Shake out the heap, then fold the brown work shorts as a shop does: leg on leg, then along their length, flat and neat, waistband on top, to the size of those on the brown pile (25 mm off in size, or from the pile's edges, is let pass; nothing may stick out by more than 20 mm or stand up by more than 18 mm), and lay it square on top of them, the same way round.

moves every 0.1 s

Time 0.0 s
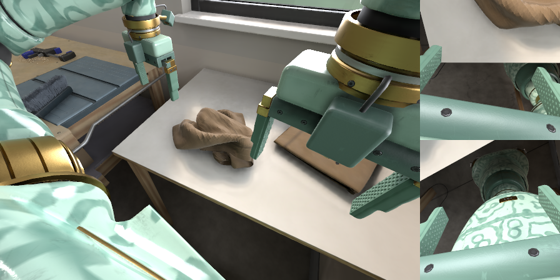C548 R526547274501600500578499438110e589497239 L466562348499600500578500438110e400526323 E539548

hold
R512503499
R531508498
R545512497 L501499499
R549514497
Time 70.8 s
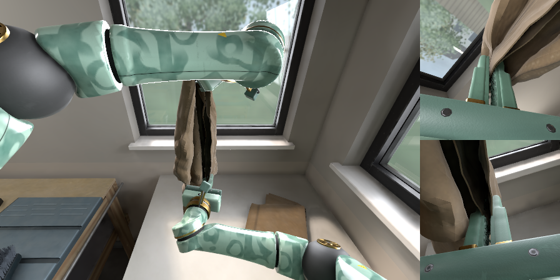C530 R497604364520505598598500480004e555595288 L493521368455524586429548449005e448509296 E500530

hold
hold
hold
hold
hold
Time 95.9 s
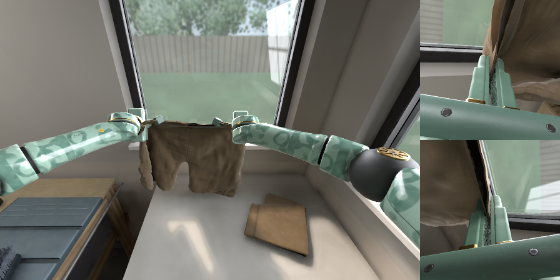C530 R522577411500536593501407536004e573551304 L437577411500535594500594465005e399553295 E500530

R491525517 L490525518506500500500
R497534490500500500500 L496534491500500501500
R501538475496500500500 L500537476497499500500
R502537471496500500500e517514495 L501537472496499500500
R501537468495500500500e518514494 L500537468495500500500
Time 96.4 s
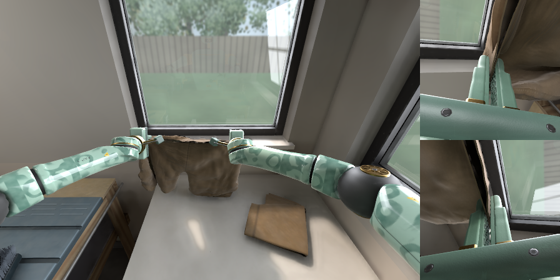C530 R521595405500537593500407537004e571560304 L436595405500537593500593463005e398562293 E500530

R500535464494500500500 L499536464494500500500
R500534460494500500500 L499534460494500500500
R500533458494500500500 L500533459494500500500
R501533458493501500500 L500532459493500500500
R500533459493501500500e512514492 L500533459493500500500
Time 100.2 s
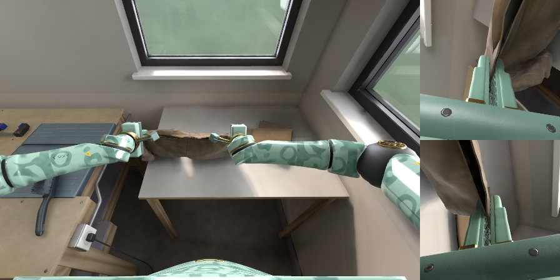C548 R521623367500557582500418557004e586572297 L436623367500557582500582443005e382568278 E500548

hold
hold
hold
hold
hold
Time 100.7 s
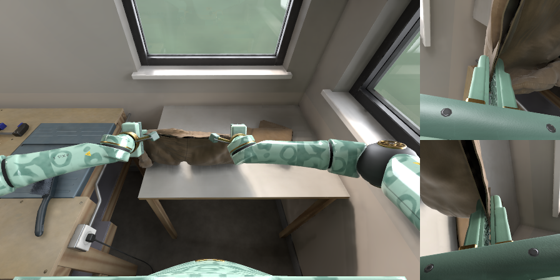C548 R521623366500557582500418557004e586572296 L436623366500557582500582443005e382568277 E500548

hold
hold
hold
hold
hold
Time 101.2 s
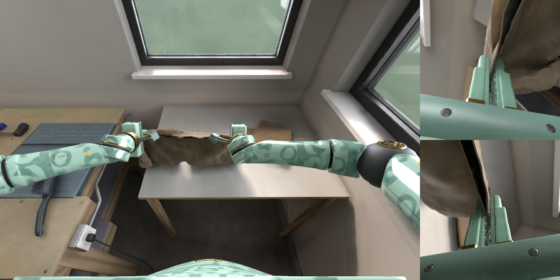C548 R521623366500557582500418557004e586572296 L436623366500557582500582443005e382568277 E500548

hold
R500501500e500505498 L500501500
R500506500e501518493 L500505500e500513496
R500513499e501531490 L501512499e501525493
R501519499e500539489 L501518499e501532493
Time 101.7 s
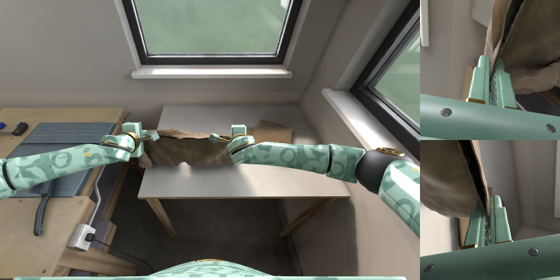C548 R521624366500557582500418557004e586576293 L436624366500558582500582442005e382570275 E500548

R501524499e499542488 L501523500e502535494
R500527499e498542489 L500526500e503535494
R500525500e498537491 L500524500e502532495
R500521500e498532493 L500521499e501528496
R500520499e498530494 L500520499e501526497
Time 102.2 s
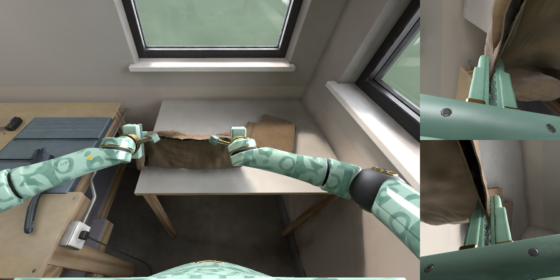C548 R521625366500557582500418557004e586585288 L436625365500557582500582443005e383576272 E500548

R500519499e499529495 L500519499e500525498
R500521499e498531495 L500521500e501527498
R500521500e498532494 L500521500e501528497
R500521499e498531494 L500520500e501528497
R500520499e498530494 L501520499e501527498
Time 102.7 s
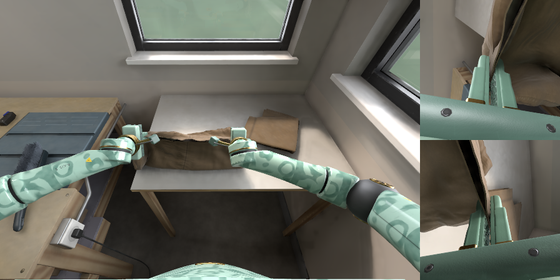C548 R521625364500557582501418557004e585590284 L436625364500557582501582443005e384579269 E500548

R500519499e497531494 L501520499e501526498
R500520499e496532493 L500519500e501527497
R500519500e495532493 L500518500e501528497
R500515499e495532493 L500514500e500527497
R500508499e494526492 L500508500e501521497
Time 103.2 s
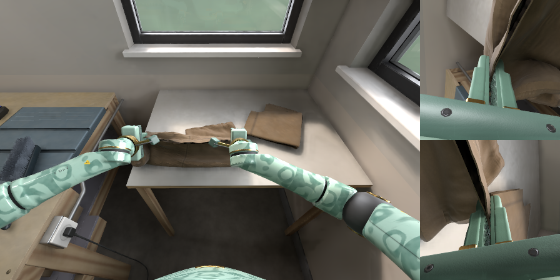C548 R521624363500557582501418557004e583595279 L436624363500558582501582442005e384582267 E500548

Re495515493 L500502500e501511497
hold
hold
hold
hold
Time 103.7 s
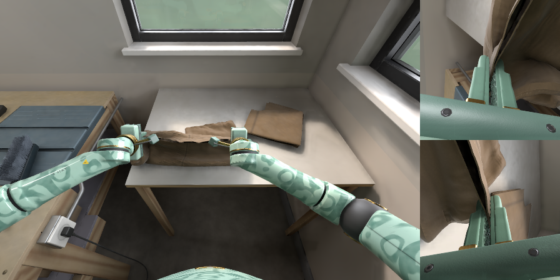C548 R521623362500557582501418557004e581597277 L436623363500557582501582443005e385583266 E500548

hold
hold
hold
hold
hold
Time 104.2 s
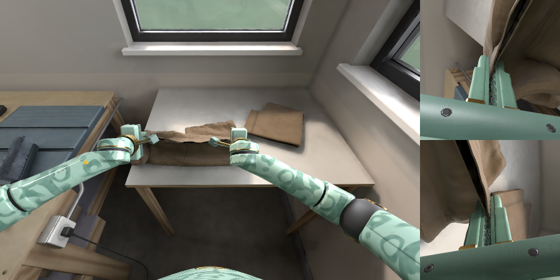C548 R521623362500557582501418557004e581597277 L436623363500557582501582443005e385583266 E500548

hold
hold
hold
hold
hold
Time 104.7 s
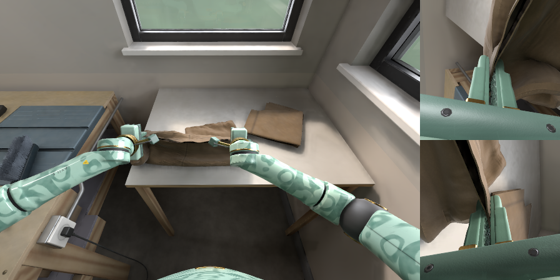C548 R521623362500557582501418557004e581597277 L436623363500557582501582443005e385583266 E500548

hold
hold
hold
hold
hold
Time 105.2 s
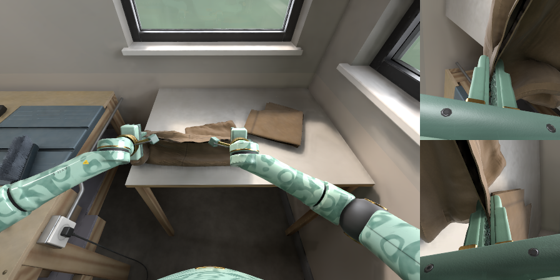C548 R521623362500557582501418557004e581597277 L436623363500557582501582443005e385583266 E500548

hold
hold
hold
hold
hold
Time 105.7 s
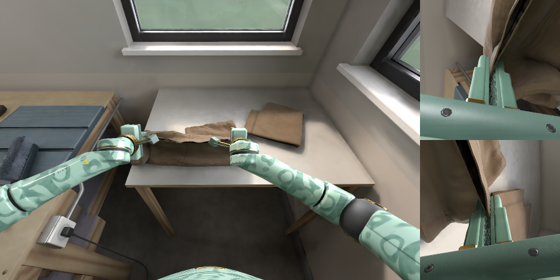C548 R521623362500557582501418557004e581597277 L436623363500557582501582443005e385583266 E500548

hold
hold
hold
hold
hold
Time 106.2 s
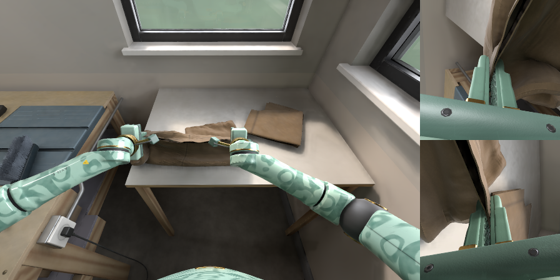C548 R521623362500557582501418557004e581597277 L436623363500557582501582443005e385583266 E500548

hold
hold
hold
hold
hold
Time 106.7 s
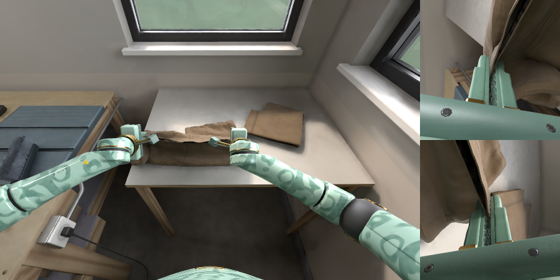C548 R521623362500557582501418557004e581597277 L436623363500557582501582443005e385583266 E500548

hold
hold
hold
R501510485 L500510485500501501500
R501520471500500499500 L500521471
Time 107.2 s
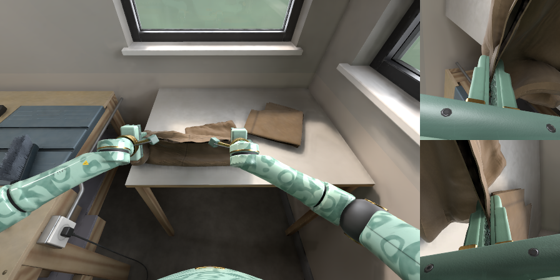C548 R521625360500557582501418557004e582598275 L436625360500558582500582442005e384584264 E500548

R500526462 L500526463
R500525462 L501526463
R501526464 L500527465
R501526466 L500526467500501500500
R500523470 L500523471
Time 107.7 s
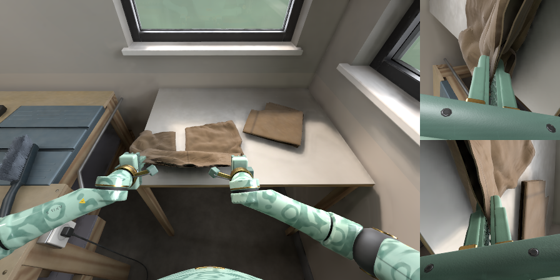C548 R521638342500557582500418557004e585605262 L436638342500557582499582443005e381588252 E500548

R500519474 L500520475500500500500
R500518477499500499500 L500518478
R500518479e503503489 L500517479
R500518479 L500517479
R500516480 L500516481
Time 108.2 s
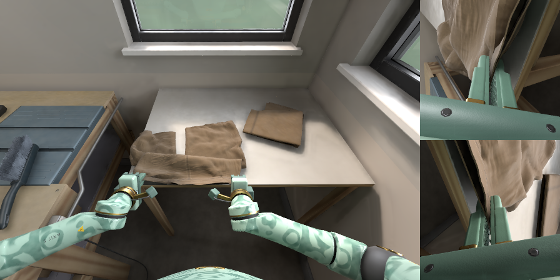C548 R521648330501558582500418558004e586608255 L435648330500557582499582443005e381590244 E500548

R500510486 L500511487
R500503495 L500504495
hold
hold
hold
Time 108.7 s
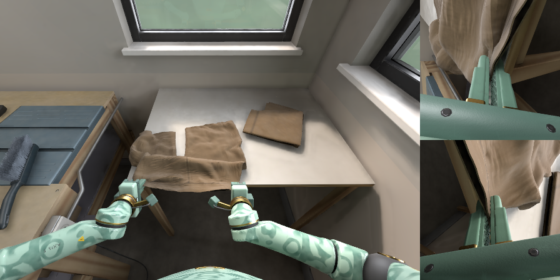C548 R521651326501558582500418558004e587609252 L435651327500557582499582443005e381591242 E500548

hold
hold
R501500500
hold
R500500500
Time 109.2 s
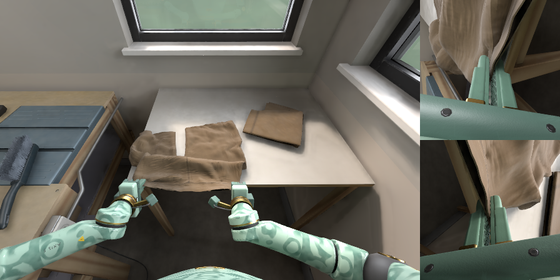C548 R521651327501558582500418558004e587608252 L435651327500557582499582443005e381591242 E500548

R500500500
hold
hold
hold
hold
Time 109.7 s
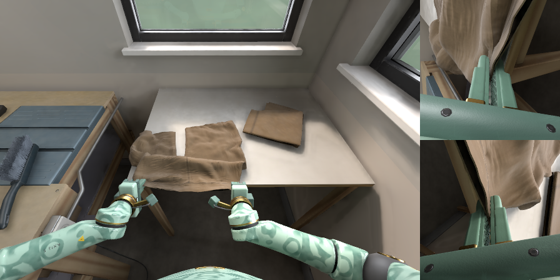C548 R521651327501558582500418558004e587608252 L435651327500557582499582443005e381591242 E500548

hold
hold
hold
hold
hold
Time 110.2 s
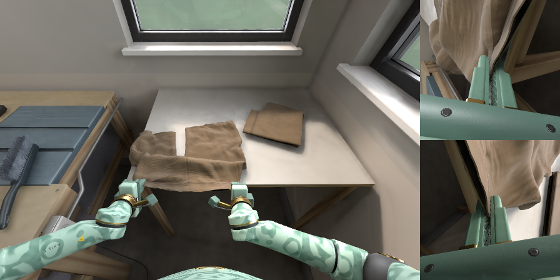C548 R521651327501558582500418558004e587608252 L435651327500557582499582443005e381591242 E500548

hold
hold
hold
hold
hold
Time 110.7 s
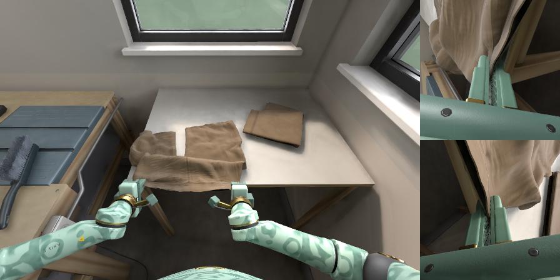C548 R521651327501558582500418558004e587608252 L435651327500557582499582443005e381591242 E500548

hold
hold
hold
hold
R499502501500499501500 L501503501
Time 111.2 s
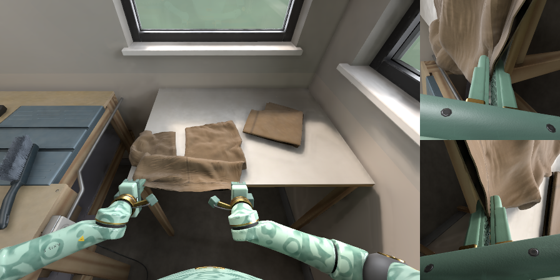C548 R521651327501558582500418558004e587608252 L435651327500557582499582443005e381591242 E500548

R499504502501499501500 L503505503500500499510
R500503501501500501500 L503504503500500499507
hold
hold
hold
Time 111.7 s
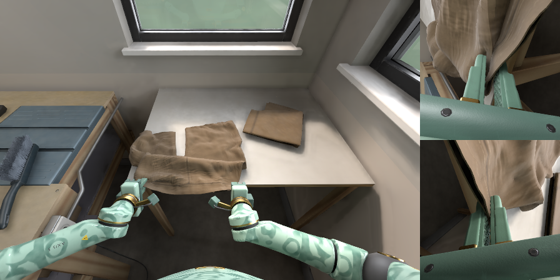C548 R521652327500557582501418557004e587608253 L436653328501557582500582443012e382592242 E500548

R500500500
hold
hold
hold
hold
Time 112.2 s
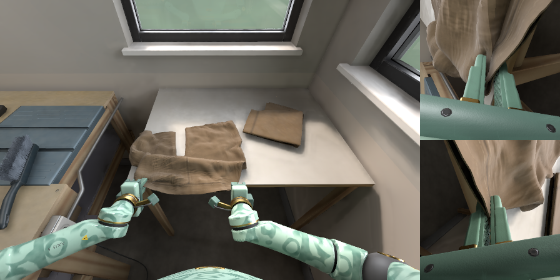C548 R521652327500557582501418557004e587608253 L436653328501557582500582443012e382592242 E500548

hold
hold
hold
hold
hold
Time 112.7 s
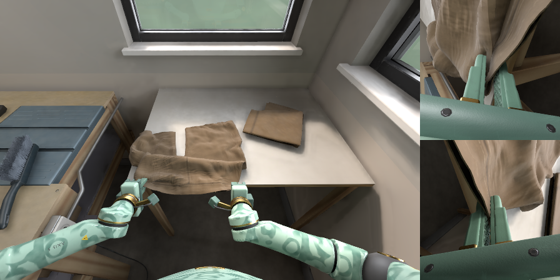C548 R521652327500557582501418557004e587608253 L436653328501557582500582443012e382592242 E500548

hold
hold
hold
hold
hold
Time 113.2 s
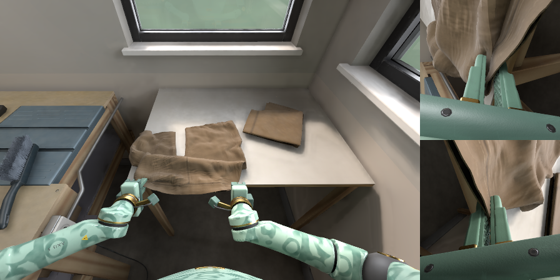C548 R521652327500557582501418557004e587608253 L436653328501557582500582443012e382592242 E500548

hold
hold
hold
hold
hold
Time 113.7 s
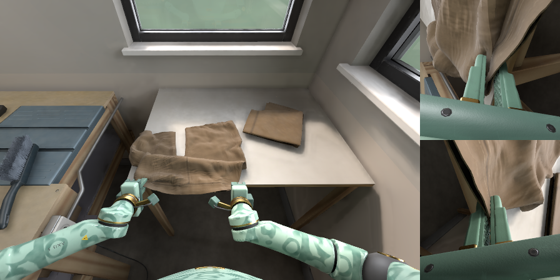C548 R521652327500557582501418557004e587608253 L436653328501557582500582443012e382592242 E500548

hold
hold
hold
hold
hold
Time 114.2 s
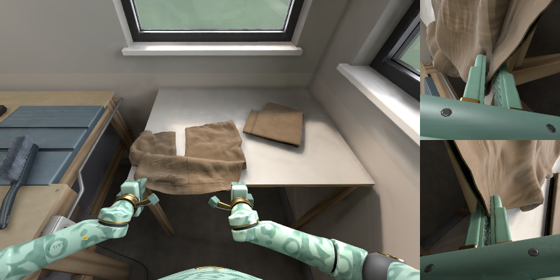C548 R521652327500557582501418557004e587608253 L436653328501557582500582443012e382592242 E500548

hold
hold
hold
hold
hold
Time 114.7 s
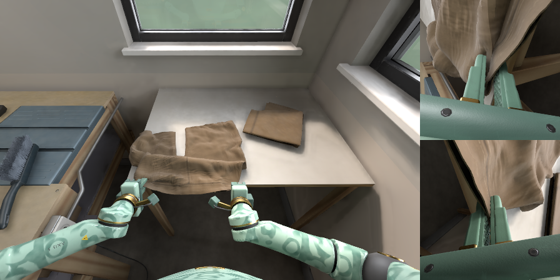C548 R521652327500557582501418557004e587608253 L436653328501557582500582443012e382592242 E500548

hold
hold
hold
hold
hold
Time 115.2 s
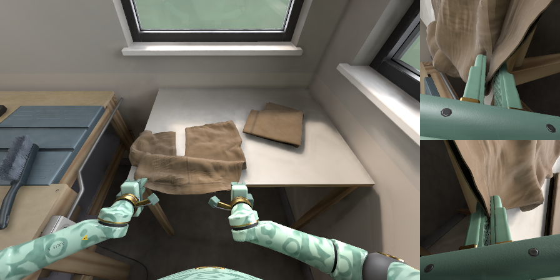C548 R521652327500557582501418557004e587608253 L436653328501557582500582443012e382592242 E500548

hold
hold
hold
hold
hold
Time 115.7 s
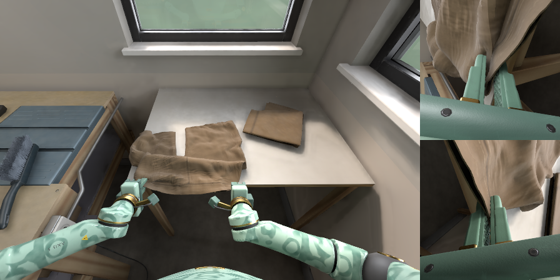C548 R521652327500557582501418557004e587608253 L436653328501557582500582443012e382592242 E500548

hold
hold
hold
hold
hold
L500500500500500500511
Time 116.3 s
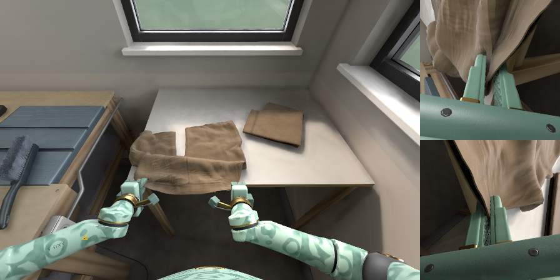C548 R521652327500557582501418557004e587608253 L436653328501557582500582443012e382592242 E500548

hold
hold
L500499499500500500497
hold
L500500500
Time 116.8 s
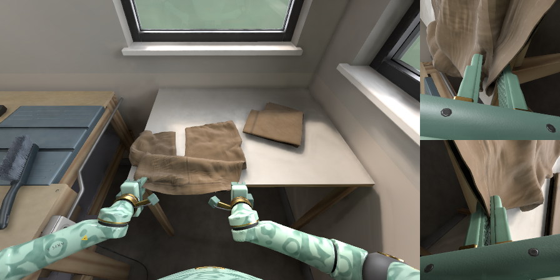C548 R521652327500557582501418557004e587608253 L436652328501557582500582443020e382592242 E500548

hold
hold
hold
L500499500500500500503
hold
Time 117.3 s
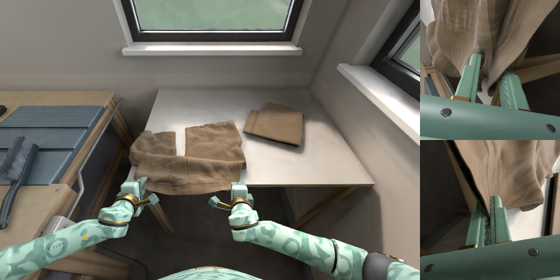C548 R521652327500557582501418557004e587608253 L436653328501557582500582443023e382592242 E500548

hold
L500500500500500500497
hold
hold
hold
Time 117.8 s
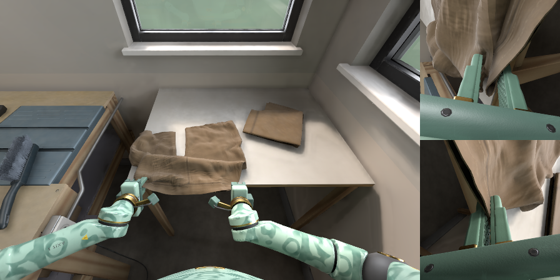C548 R521652327500557582501418557004e587608253 L436653328501557582500582443020e382592243 E500548

hold
hold
L500500500500500500503
hold
hold
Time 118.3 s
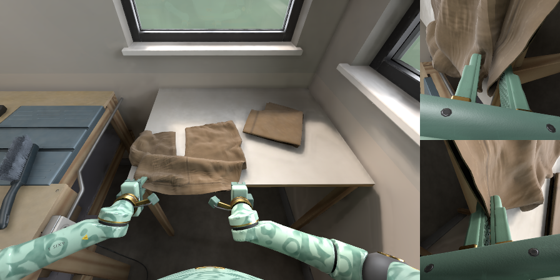C548 R521652327500557582501418557004e587608253 L436653328501557582500582443023e382592243 E500548

L500499500500500500497
hold
hold
hold
hold
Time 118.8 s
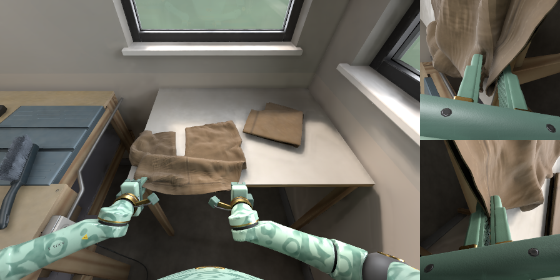C548 R521652327500557582501418557004e587608253 L436653328501557582500582443020e382592243 E500548

hold
hold
L500500500500500500503
hold
L501500500500500500497
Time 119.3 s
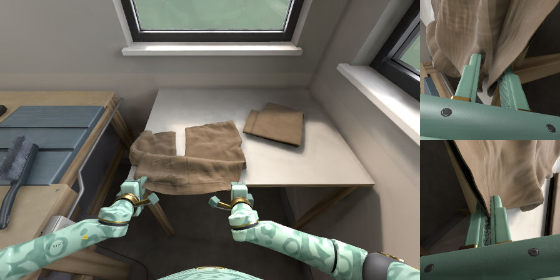C548 R521652327500557582501418557004e587608253 L436653328501557582500582443023e382592243 E500548

hold
hold
hold
hold
hold
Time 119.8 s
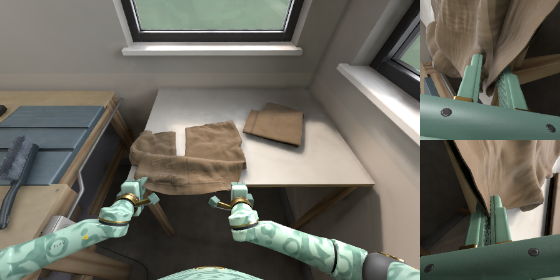C548 R521652327500557582501418557004e587608253 L436653328501557582500582443020e382592243 E500548

hold
L500500499500500500503
hold
hold
L500499500500500500497
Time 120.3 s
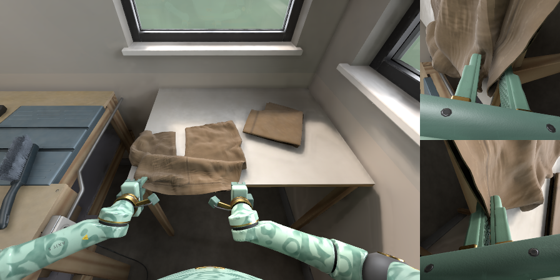C548 R521652327500557582501418557004e587608253 L436653328501557582500582443021e382592243 E500548

hold
hold
hold
hold
hold
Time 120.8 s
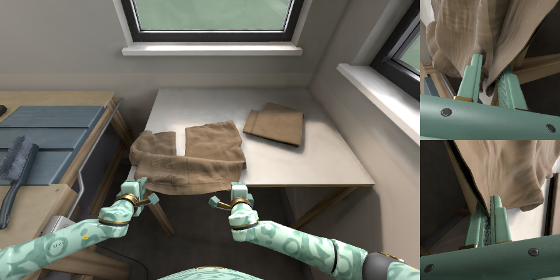C548 R521652327500557582501418557004e587608253 L436653328501557582500582443020e382592243 E500548

L500500500500500500503
hold
L500500500500500500497
hold
hold
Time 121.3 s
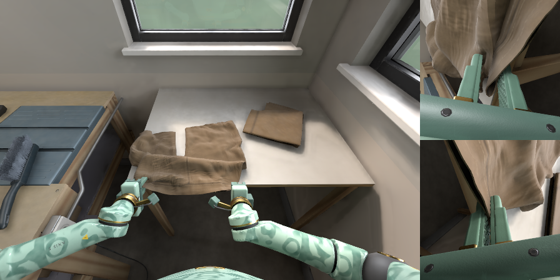C548 R521652327500557582501418557004e587608253 L436653328501558582500582442020e382592243 E500548

hold
hold
hold
L500499500500500500503
hold
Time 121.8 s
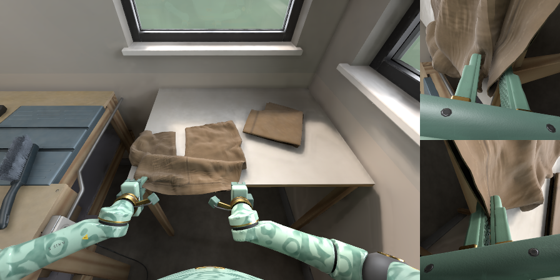C548 R521652327500557582501418557004e587608253 L436653328501558582500582442023e382592243 E500548

L500499500500500500497
hold
L500500499
hold
hold
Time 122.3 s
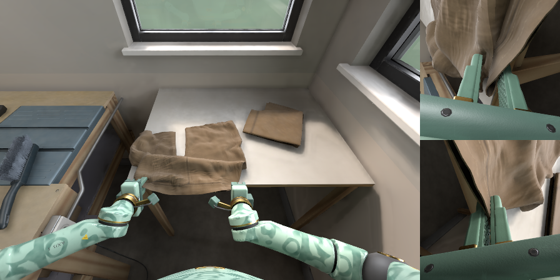C548 R521652327500557582501418557004e587608253 L436653328501558582500582442020e382592243 E500548

hold
L500500500500500500503
hold
hold
L500499500500500500497
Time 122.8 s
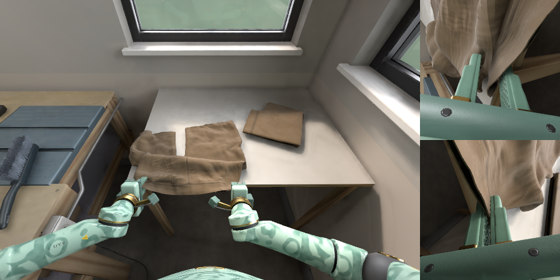C548 R521652327500557582501418557004e587608253 L436653328501558582500582442023e382592243 E500548

hold
hold
L500497496
L500495493500499501500
L500496494
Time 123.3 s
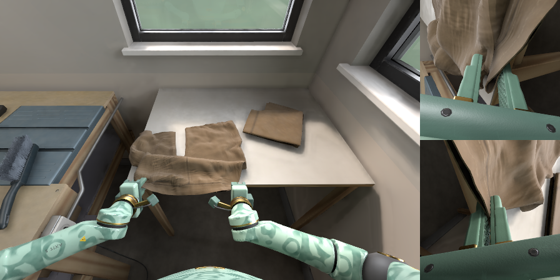C548 R521652327500557582501418557004e587608253 L436651326500558582500582442020e382592242 E500548

hold
hold
hold
hold
hold
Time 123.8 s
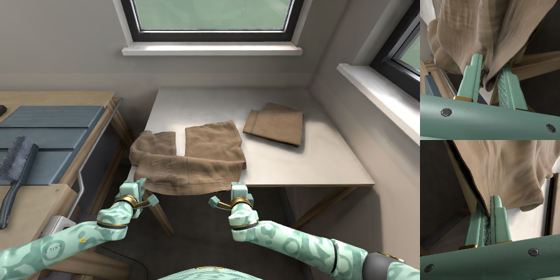C548 R521652327500557582501418557004e587608253 L436651326500558582500582442020e381592241 E500548

hold
hold
hold
hold
hold
